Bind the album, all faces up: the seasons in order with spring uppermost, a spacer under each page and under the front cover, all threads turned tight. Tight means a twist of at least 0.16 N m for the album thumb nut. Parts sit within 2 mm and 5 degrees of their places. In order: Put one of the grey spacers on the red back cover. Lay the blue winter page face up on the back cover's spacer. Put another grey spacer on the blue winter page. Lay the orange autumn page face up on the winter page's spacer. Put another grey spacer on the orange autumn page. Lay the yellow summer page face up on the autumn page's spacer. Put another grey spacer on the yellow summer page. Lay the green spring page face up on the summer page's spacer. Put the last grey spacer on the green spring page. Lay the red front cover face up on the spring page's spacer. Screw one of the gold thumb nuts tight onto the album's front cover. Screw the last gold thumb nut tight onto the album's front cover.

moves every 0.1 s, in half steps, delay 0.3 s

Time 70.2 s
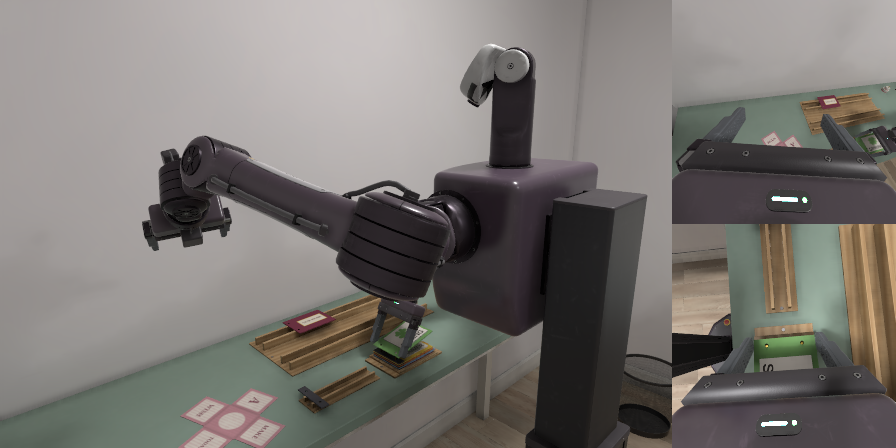C515 R526651517463588471437500578089e618581571 L429559458474556579593492536110e512534360

R502508500
R500508500
R502508498
R506506501
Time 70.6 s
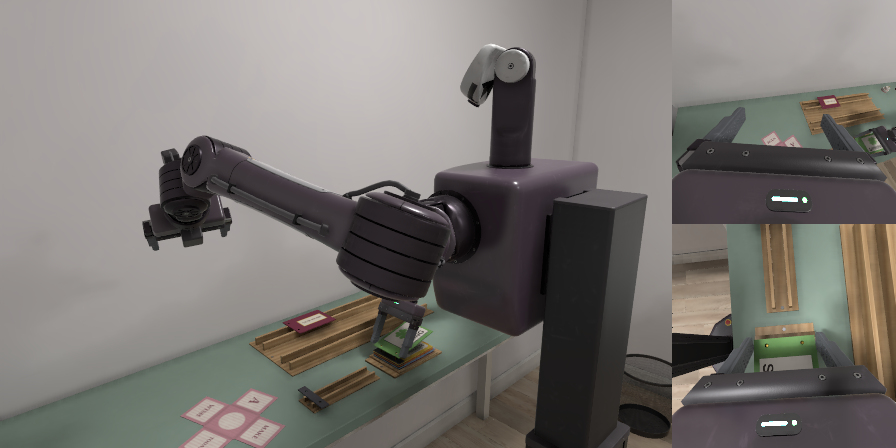C515 R526652517463588470437500578089e618582571 L430559458474556579593492536110e512534360

R508506503498500502500
R506504503495500507500
R504504501489500514500
R502502498484500521500
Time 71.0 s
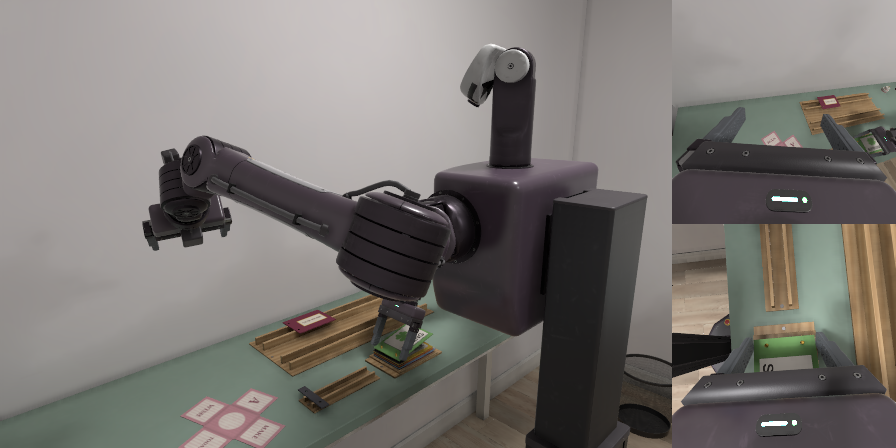C515 R527654517463588470437501578089e619583570 L429559458474556579593492536110e512534360

R500500498482500523500
R502500498487500514500
hold
hold
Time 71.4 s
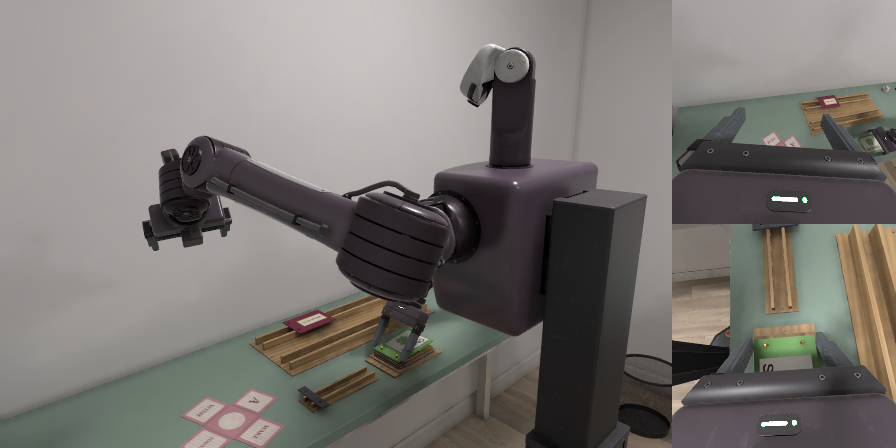C515 R527655517451578461437500578089e630584569 L430559458474556579593492536110e512534360

R502500500500500500500
R502500500
hold
R502500500500500500510
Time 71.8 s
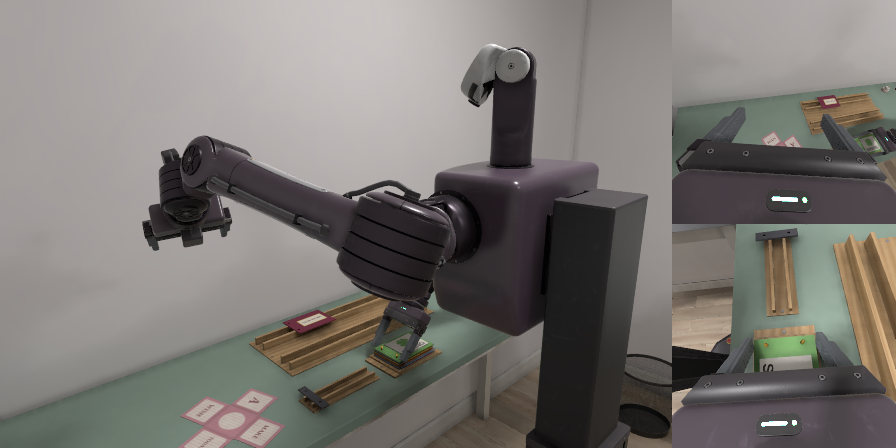C515 R527655517450576459437500578089e631584568 L429559458474556579593492536110e512534360

hold
hold
hold
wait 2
R502492498500500500506
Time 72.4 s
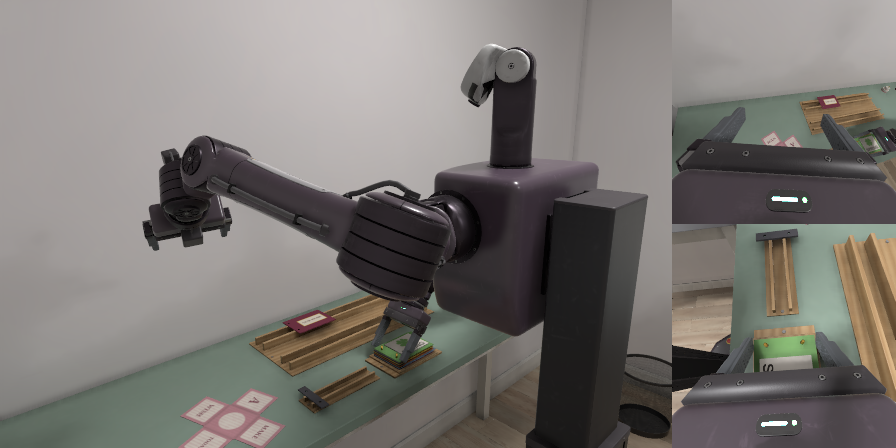C515 R527655517449576459437500578089e631584568 L430559458474556579593492536110e512534360

R499474496
R490462488
R472470473
R453484459
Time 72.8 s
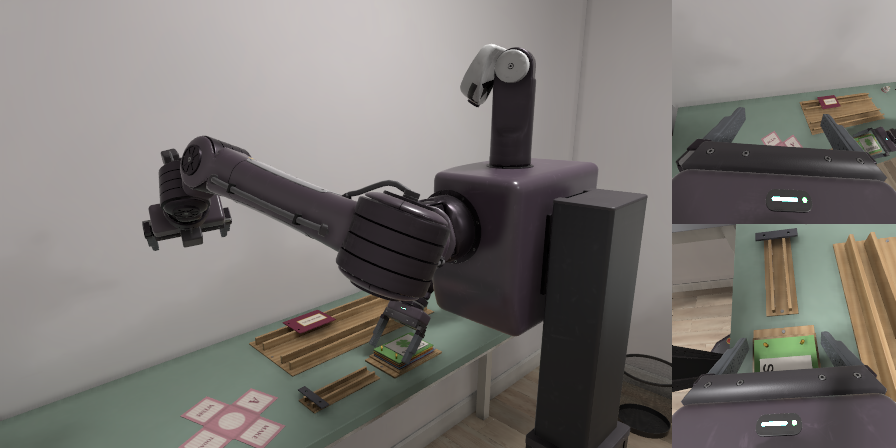C515 R526654517450576459437500578105e631584569 L430559458474556579593492536110e512534360

R435496445
R426502436
R425504433500500502500
R424502435
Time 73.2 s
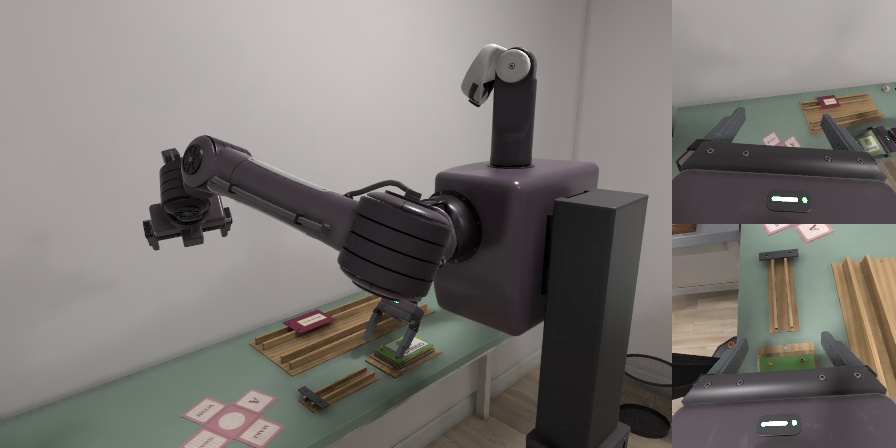C515 R518648510450576459437500578105e618587568 L430559458474556579593492536110e512534360

R426500436
R426500436
R426502436
R432502441
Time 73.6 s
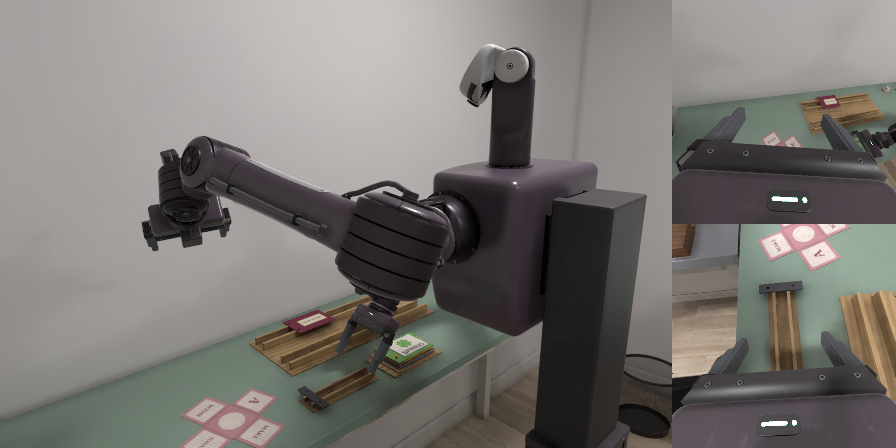C515 R500649496449576459437500578105e597592562 L429559458474556579593492536110e512534360

R446500451500500502500
R463498467
R482498485
R497498495
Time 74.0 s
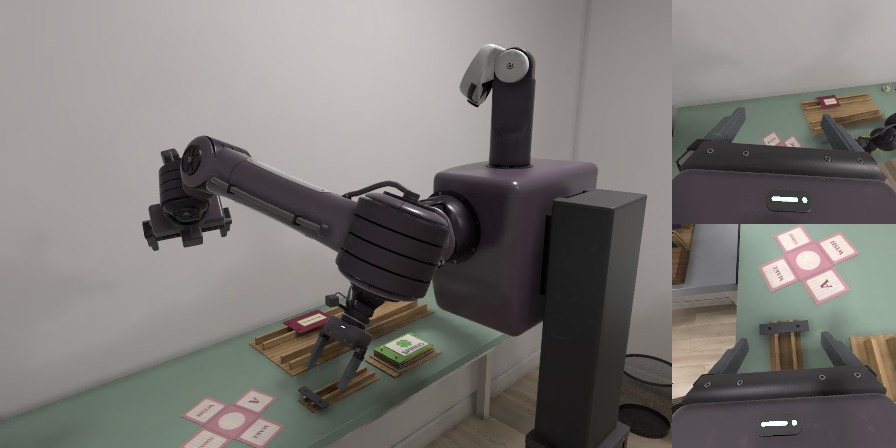C515 R484650482449576459437500578105e580593552 L429559458474556579593492536110e512534360

hold
hold
hold
R502516498
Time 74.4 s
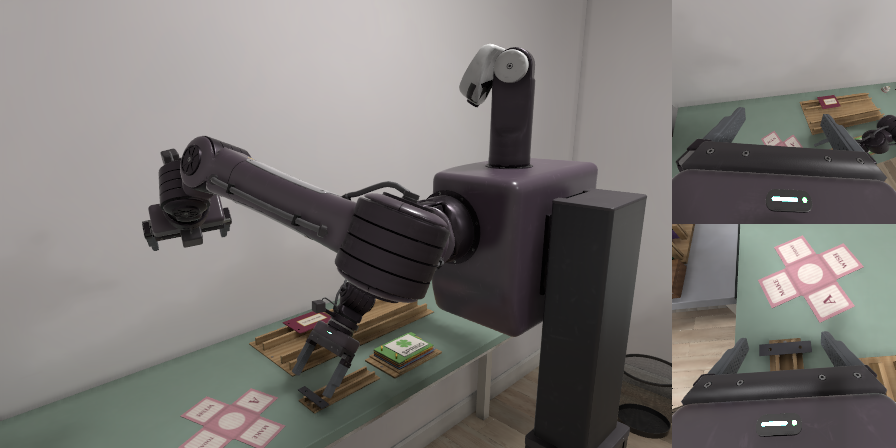C515 R480650479449575459437500578105e578593550 L430559458474556579593492536110e512534360

R502532498
R502534498
R502528498
R502514500
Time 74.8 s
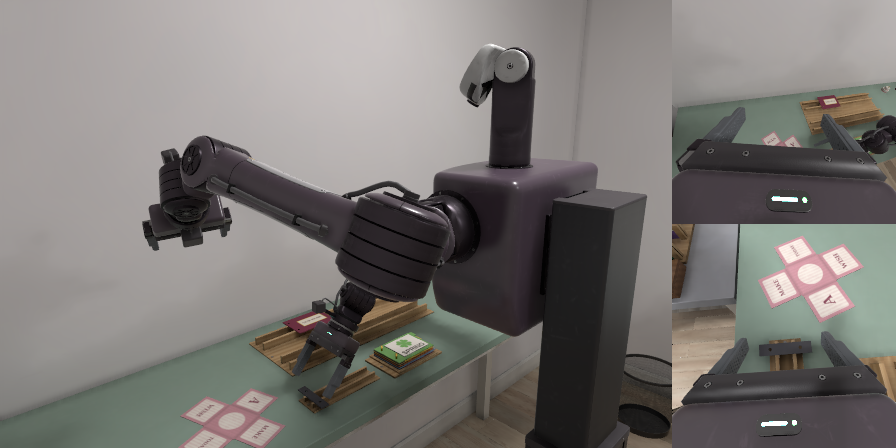C515 R480653479449575459437500578105e578595550 L430559458474556579593492536110e512534360

hold
hold
R504498501500500500481
hold
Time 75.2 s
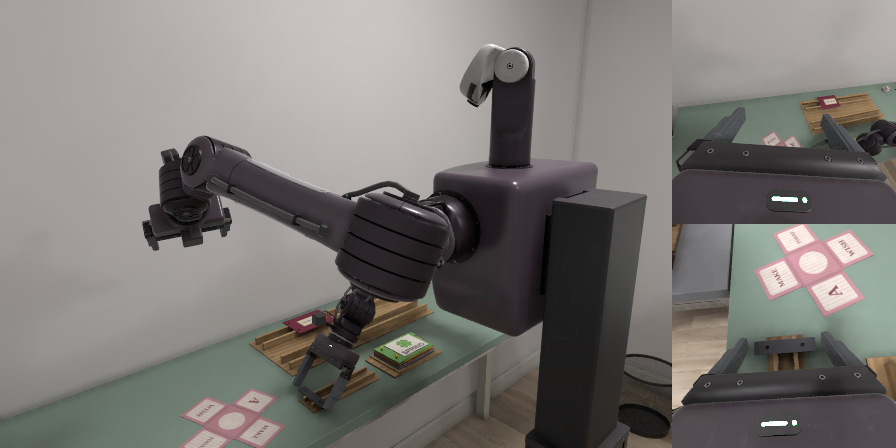C515 R480658479449575459437500578105e578596549 L430559458474556579593492536110e512534360

hold
hold
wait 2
R502496498
R502478498500500500496
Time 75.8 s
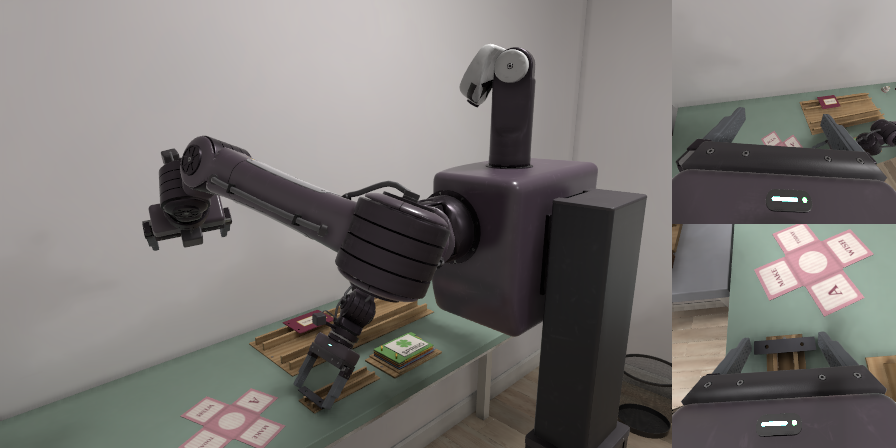C515 R480658479449575459437500578090e578596549 L430559458474556579593492536110e512534360

R504458501
R513450508
R525454519500500498500
R544472537503500494500
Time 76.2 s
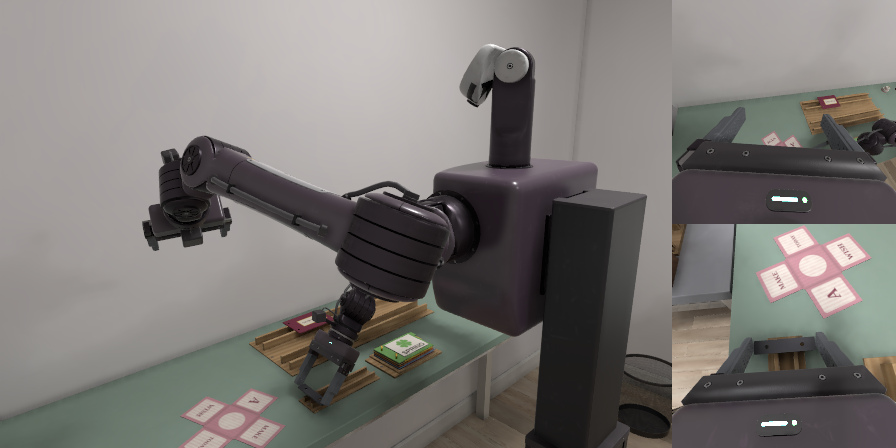C515 R480653479449575459437500578089e578594550 L430559458474556579593492536110e512534360

R564490550505498493500
R575500558507498493500
R578502561505500493500
R578502563505500493500
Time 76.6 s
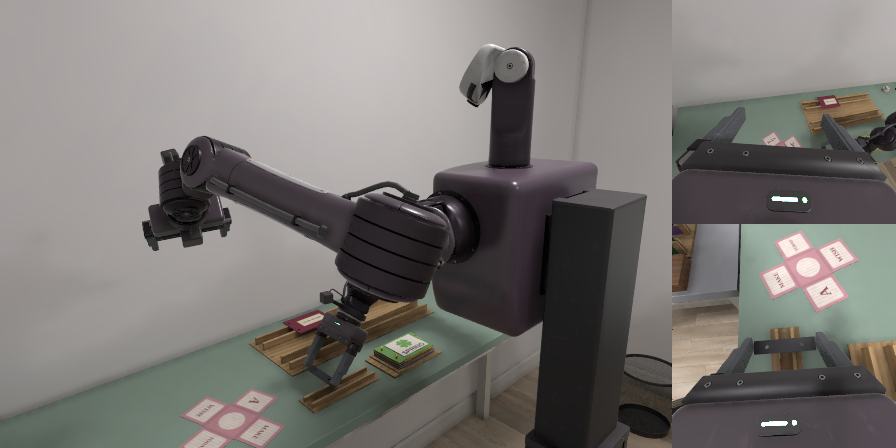C515 R487647485451577460437500578089e581591555 L429559458474556579593492536110e512534360

R578500563508500491500
R576500561508500491500
R576502561506500491500
R574502560505500493500
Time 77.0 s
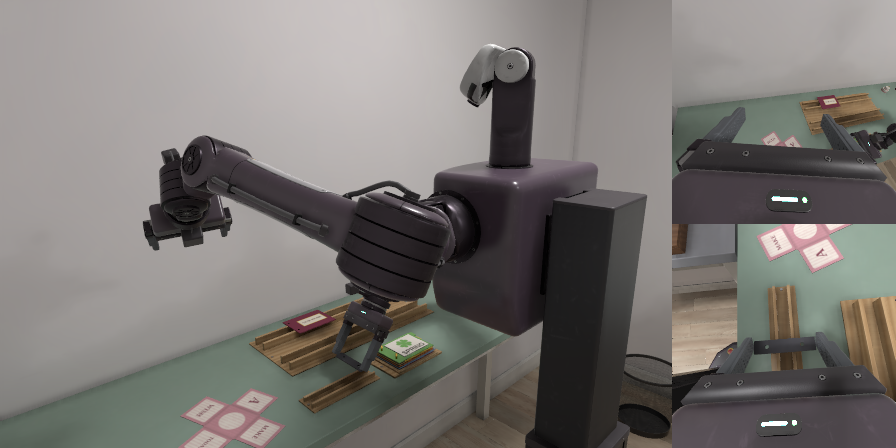C515 R506647500456582465437500578089e599587566 L430559458474556579593492536110e512534360

R567502555505500493500
R552508540
R532512524503498496500
R517510509
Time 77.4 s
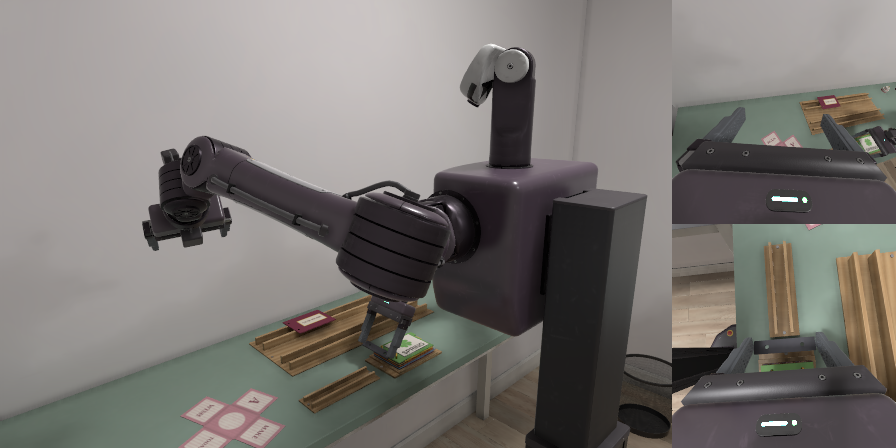C515 R522648513461586468437500578089e614582570 L430559458474556579593492536110e512534360

R506506503
hold
hold
hold
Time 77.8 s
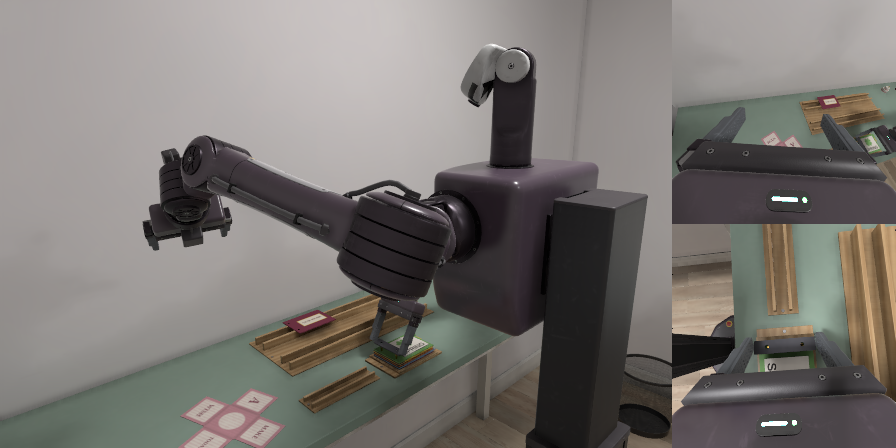C515 R526650517463587469437500577089e618581571 L430559458474556579593492536110e512534360

R502500498
R502504498500502500500
R502508500
R502510500
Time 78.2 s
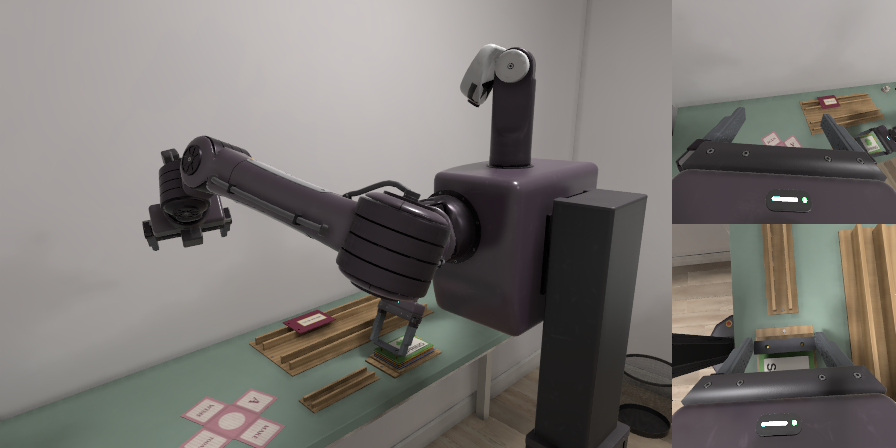C515 R526650517463587469437500577089e618582571 L430559458474556579593492536110e512534360

R502510498
R502508498
R502506500
R506506503
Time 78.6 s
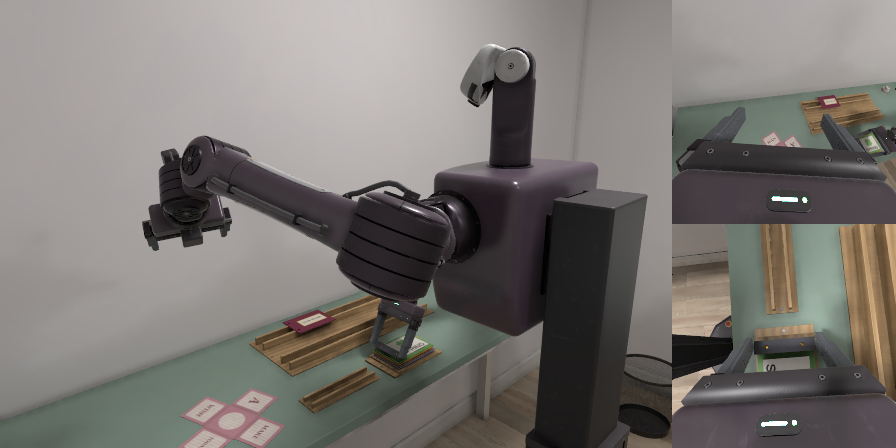C515 R526653517463587469437500578089e618583570 L430559458474556579593492536110e512534360

R508504503497500504500
R506504501494500509500
R504502499487500516500
R502500498482500523500
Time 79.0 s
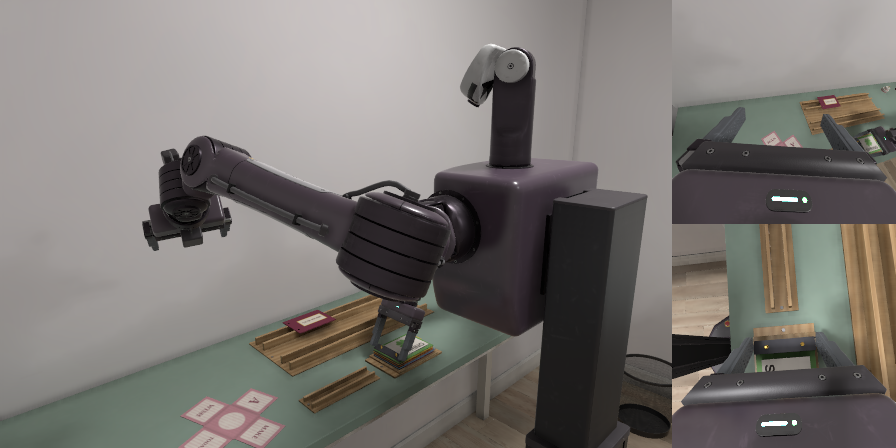C515 R526654517462587469437500578089e619583570 L429559458474556579593492536110e512534360

R502500500482500521500
hold
R502500500498502502500
hold
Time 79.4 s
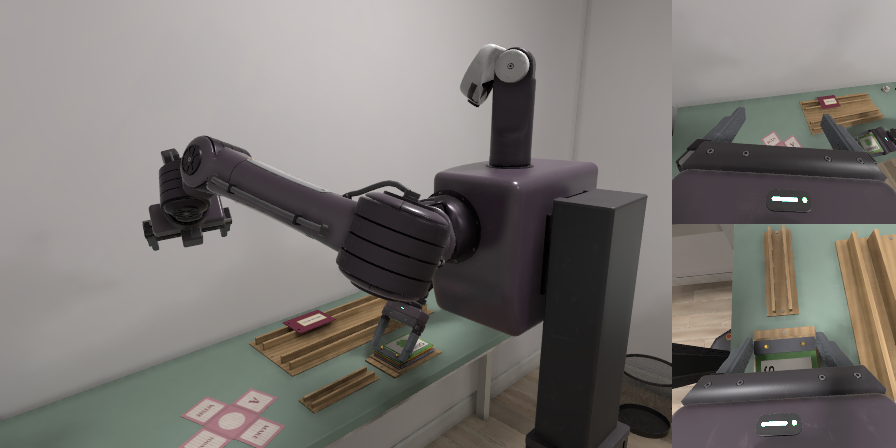C515 R526654517450576459437500578089e631585568 L430559458474556579593492536110e512534360

hold
R502500500500500500510
hold
hold
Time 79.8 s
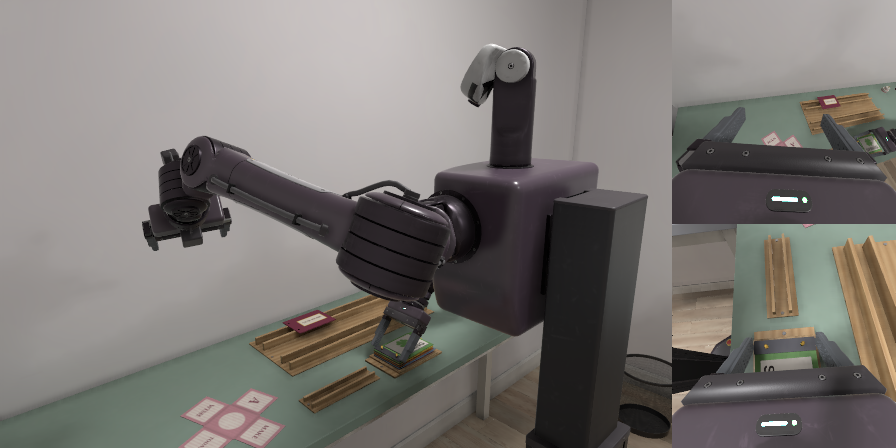C515 R526654517449575459438500578089e632585568 L429559458474556579593492536110e512534360

hold
hold
hold
R500488500500500500506
R495468503
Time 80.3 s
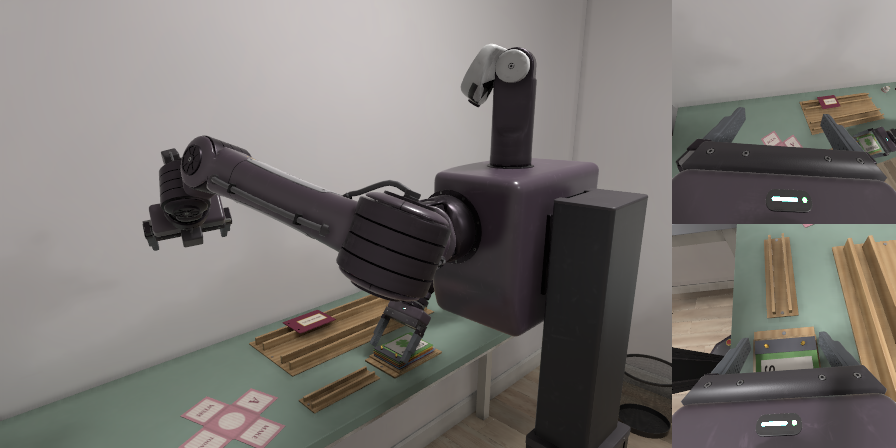C515 R526654517449575459438500578099e632585568 L430559458474556579593492536110e512534360

R479462516
R455476533
R433490547498498502500
R419496554
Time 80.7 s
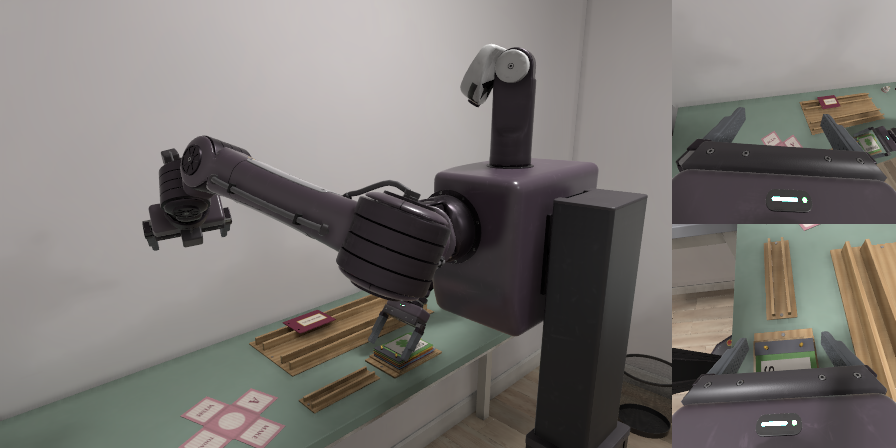C515 R525650518449575459438500578105e630583569 L430559458474556579593492536110e512534360

R416498560
R414496560
R416496560500502502500
R416496560
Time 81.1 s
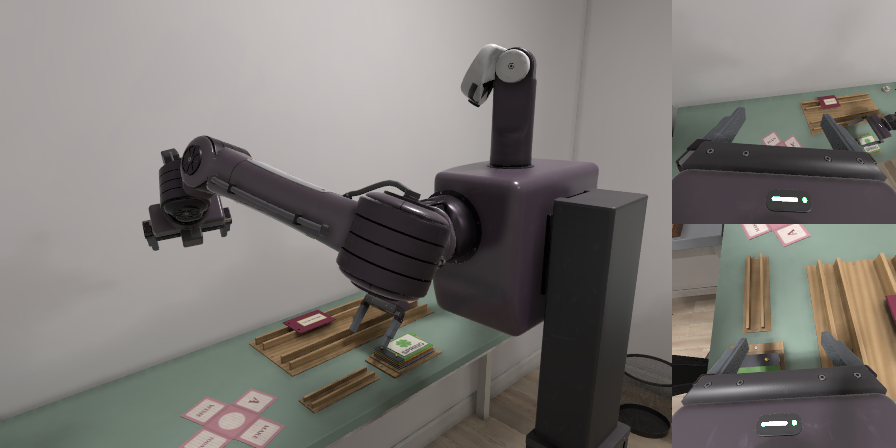C515 R509648529449575458437501578105e615583570 L429559458474556579593492536110e512534360

R416498560500500502500
R414498560
R418500558
R425500555500502502500
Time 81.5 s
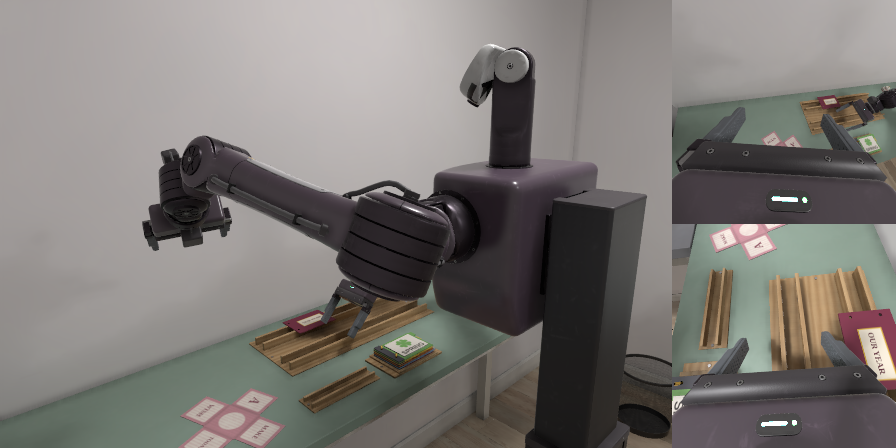C515 R492648541448574457437501578105e602581569 L430559458474556579593492536110e512534360

R432500551e394464444
R443500543e395466428
R459496535e410480423
R480494521e449492448
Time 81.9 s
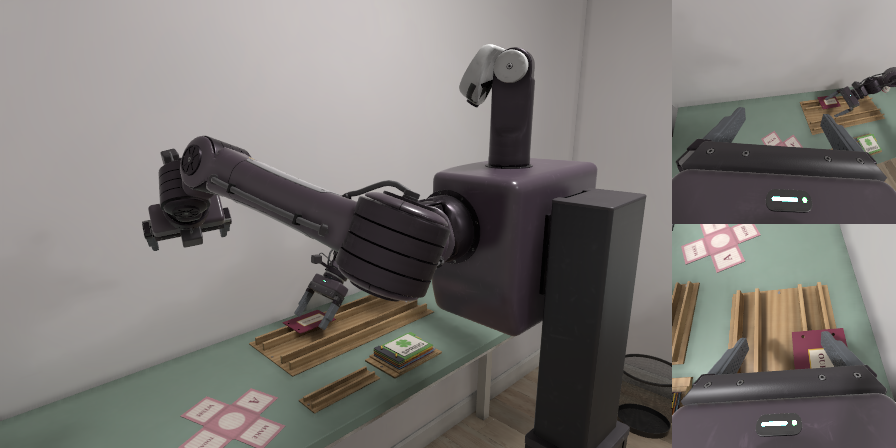C515 R471648554447573456437501578105e574574559 L429559458474556579593492536110e512534360

R496494509e482498478
hold
R506498501
hold
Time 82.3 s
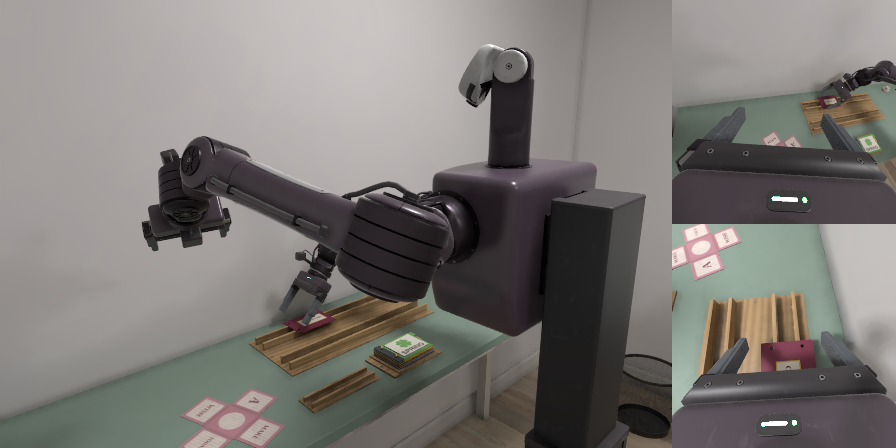C515 R463648560447573456437501578105e562571549 L429559458474556579593492536110e512534360

hold
hold
hold
R509498498500500502500
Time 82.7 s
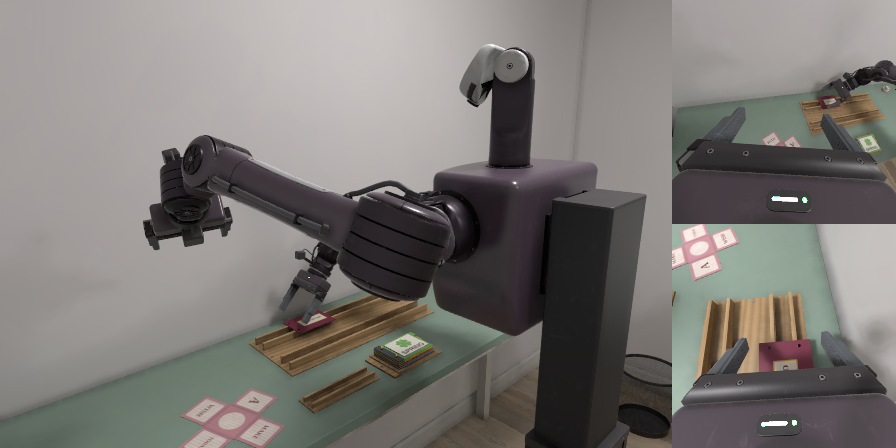C515 R463648561447573457437501578105e562571549 L430559458474556579593492536110e512534360

R511498498
hold
hold
hold
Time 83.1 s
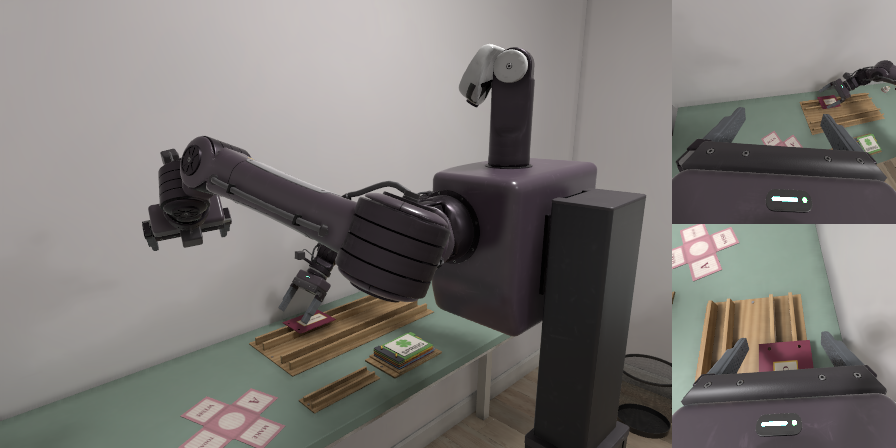C515 R463648561447573457437500578105e563571550 L430559458474556579593492536110e512534360

R505516495
R505532495
R503534494e485522471
R503524496e490518478
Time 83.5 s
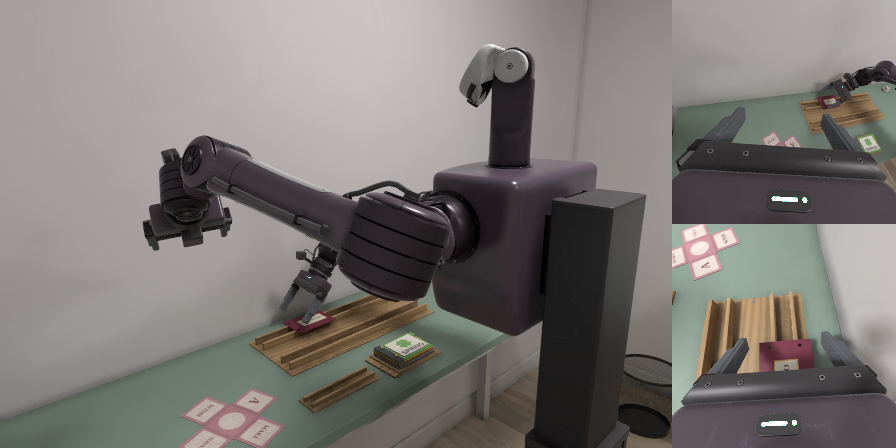C515 R463648561446573457437500578105e562572549 L430559458474556579593492536110e512534360

R507512497
hold
hold
R505496497500500500481
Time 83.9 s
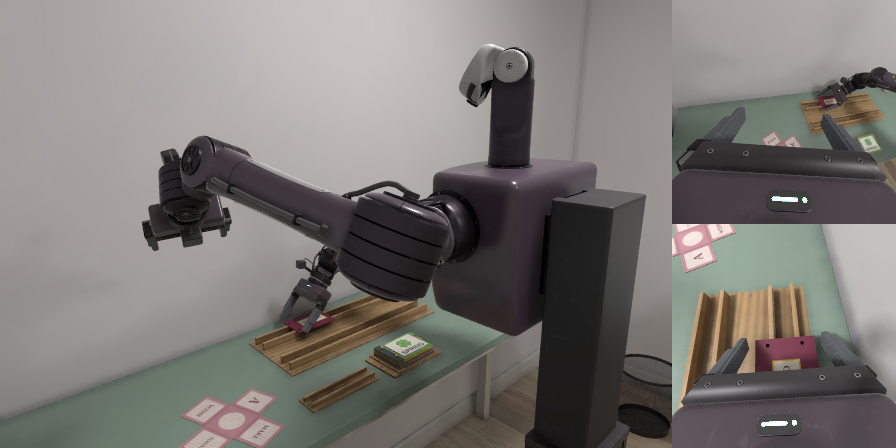C515 R463655560447573457437500578105e560575545 L429559458474556579593492536110e512534360

hold
hold
R506498499
hold
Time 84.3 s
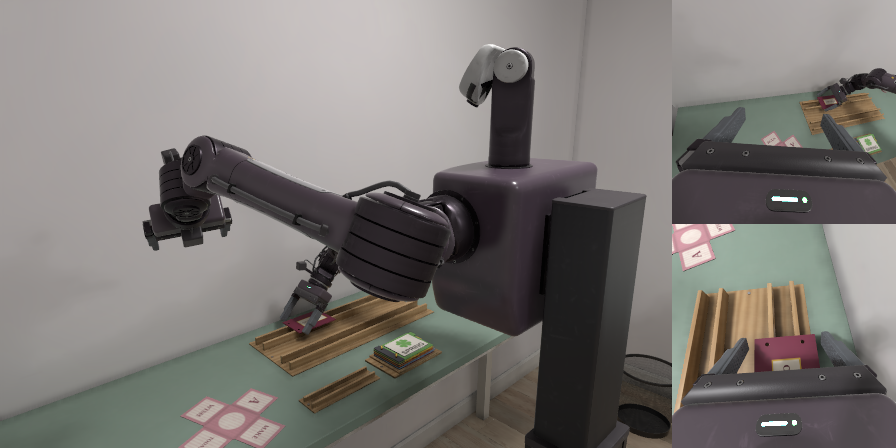C515 R463655560447573457437500578105e560575545 L430559458474556579593492536110e512534360

hold
R506494499
R509476498e514484525
R511458494500500500496e531468550
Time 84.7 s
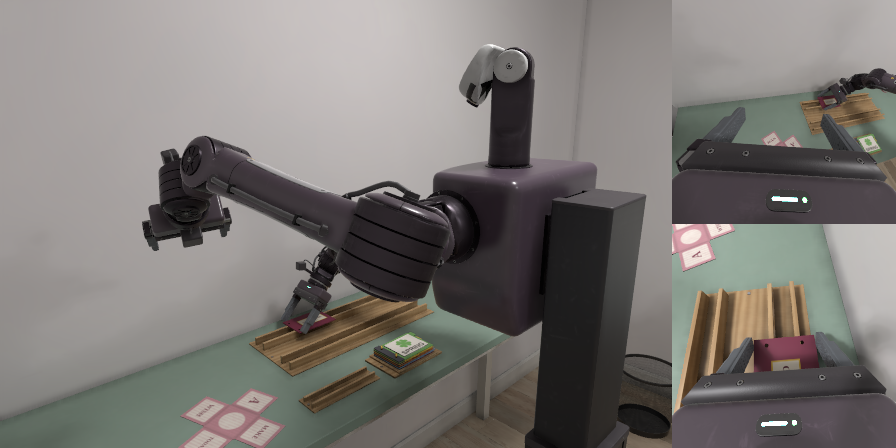C515 R463655560447573457437500578089e560575545 L430559458474556579593492536110e512534360

R527456485502500498500e553470569
R548468472503500496500
R567482457503498496500
R581494444503498494500
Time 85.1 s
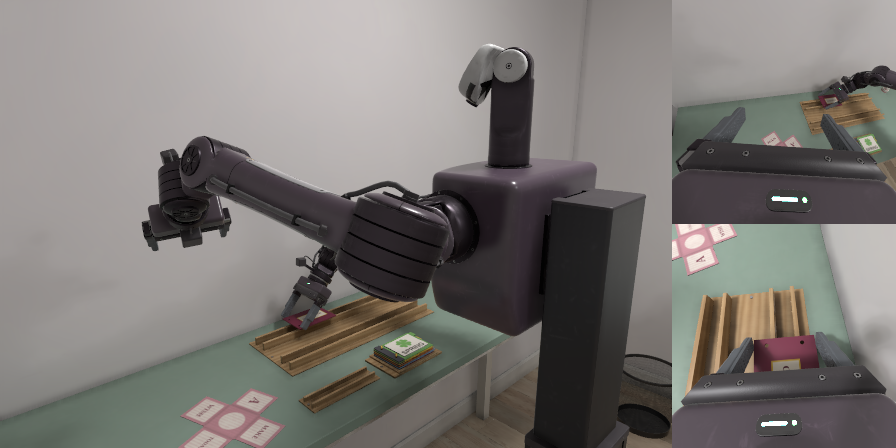C515 R464650559447573457438500578089e568570555 L429559458474556579593492536110e512534360

R587498437503498494500
R587498437503498494500
R586498439505498493500
R588500441505498493500
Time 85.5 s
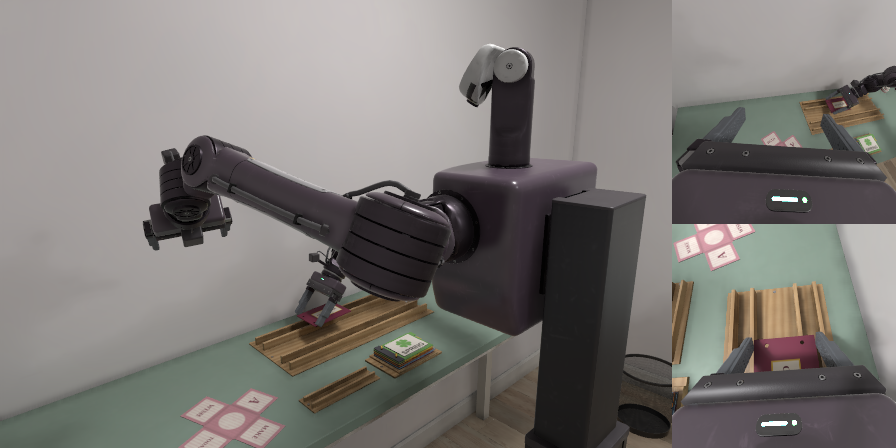C515 R479647550449576460438500578089e588570568 L430559458474556579593492536110e512534360

R588502441503498494500
R588502441503498494500
R586500440505498493500
R586500442505500493500
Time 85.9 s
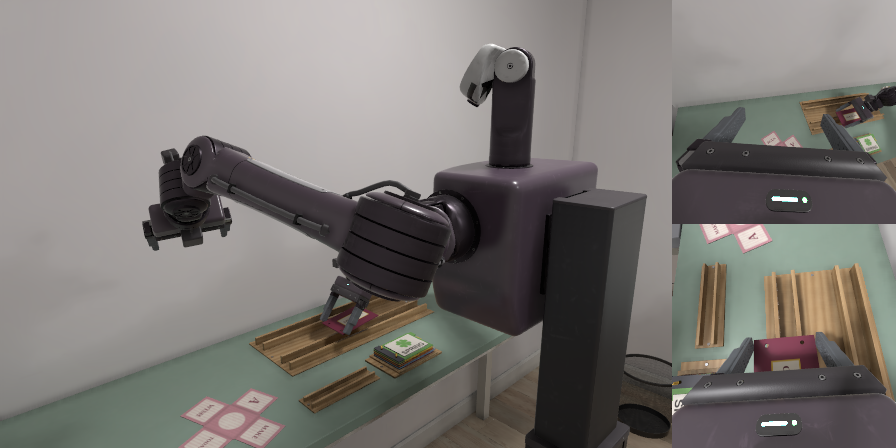C515 R498647537453580463437499578089e604571573 L430559458474556579593492536110e512534360

R583500446503500494500
R576500449503500494500
R558506462503500494500
R539512477
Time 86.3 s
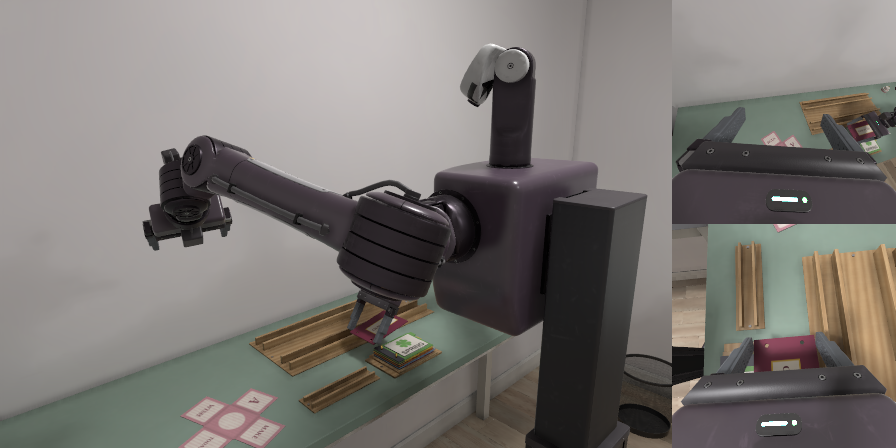C515 R514647526457583466437499578089e612570574 L430559458474556579593492536110e512534360

R518512489
R507506497500498500500
hold
hold
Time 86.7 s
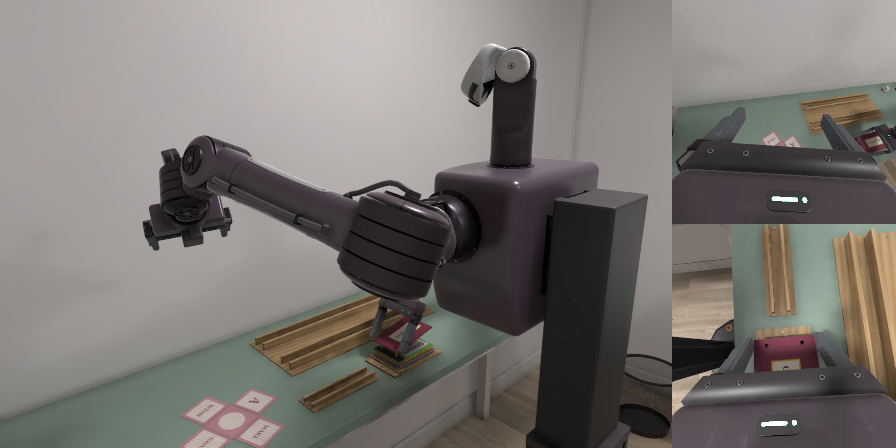C515 R527649517459585467437500578089e619571574 L430559458474556579593492536110e512534360

hold
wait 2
R500500502
hold
R500498500
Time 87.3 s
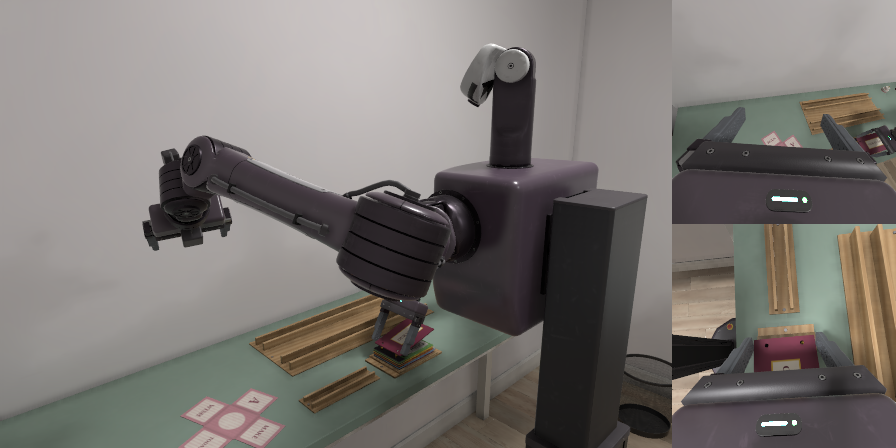C515 R527650517460585467437500577089e619572574 L430559458474556579593492536110e512534360

hold
hold
hold
R504504501500502502500
R502508500
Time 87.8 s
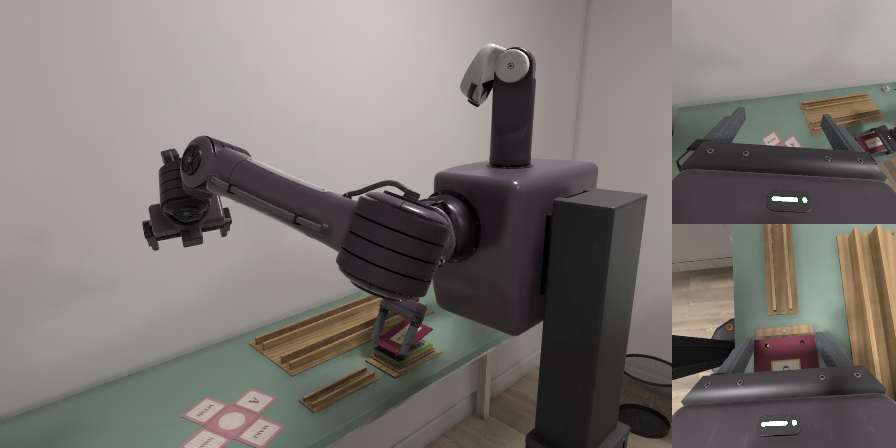C515 R527650517460585467437500577089e619572574 L430559458474556579593492536110e512534360

R502508498
R502508498
R502510500
R502510498
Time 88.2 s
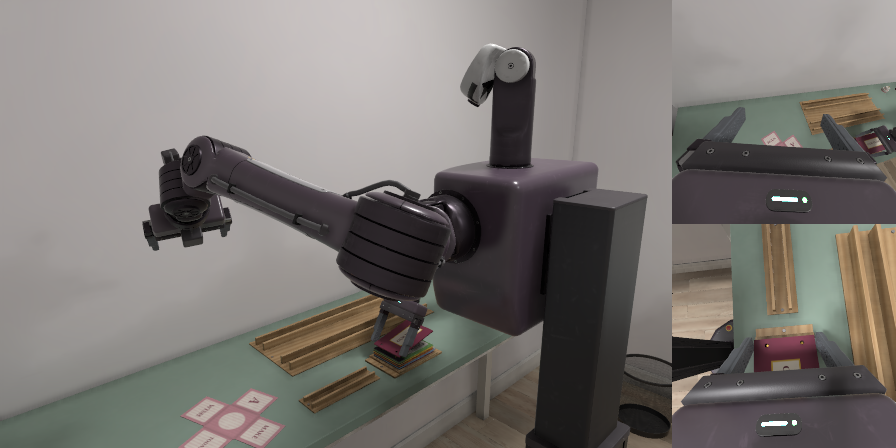C515 R526651517459585467437500578089e619572574 L430559458474556579593492536110e512534360

R504506501
R508504503500500502500
R508502503495500505500
R506500501490500510500
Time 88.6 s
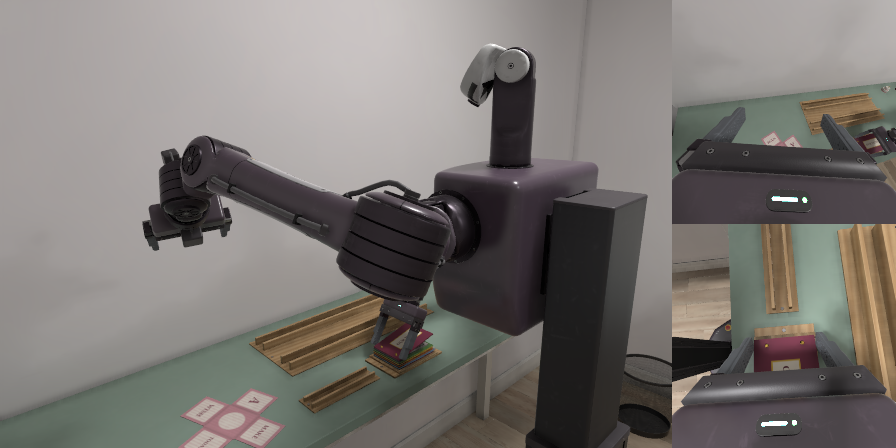C515 R527653517459585467437500578089e619574574 L430559458474556579593492536110e512534360

R504500499484500519500
R502500498482500523500
R504500501485500516500
hold
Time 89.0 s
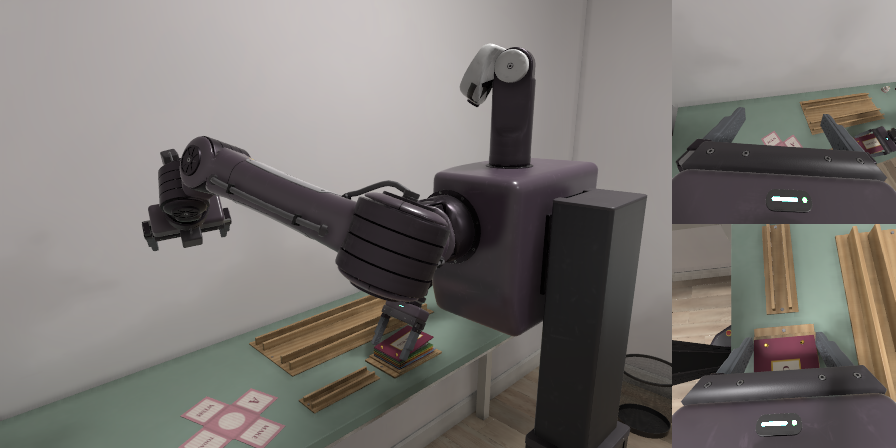C515 R527653517451578461437499578089e626575573 L429559458474556579593492536110e512534360

hold
hold
R502498500500500500500
hold
